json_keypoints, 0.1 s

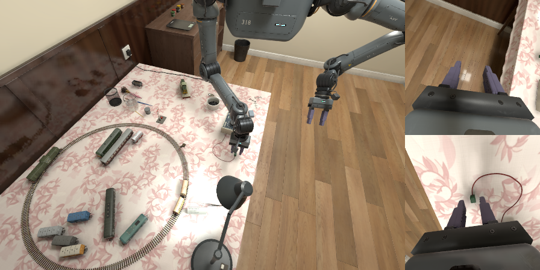R 363 -15 48, 0 0 -100, -8 -100 0, 34. L 202 361 173, 64 -1 -77, 0 -100 0, 52. Base. Camera 922 -115 871, -61 -9 -79, -17 99 1
{"right": {"points": [363.3, -14.9, 167.7, 365.0, 11.6, 47.6, 360.5, -41.8, 47.7]}, "left": {"points": [124.8, 361.4, 265.1, 201.8, 324.8, 173.3, 202.1, 396.6, 173.0]}, "base": [0.0, 0.0, 0.000]}

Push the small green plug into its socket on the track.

{"right": {"points": [362.6, -15.4, 151.2, 364.9, 11.1, 31.2, 360.3, -42.3, 31.2]}, "left": {"points": [125.1, 361.6, 265.3, 201.9, 324.9, 173.4, 202.3, 396.6, 173.1]}, "base": [0.0, 0.1, 0.000]}
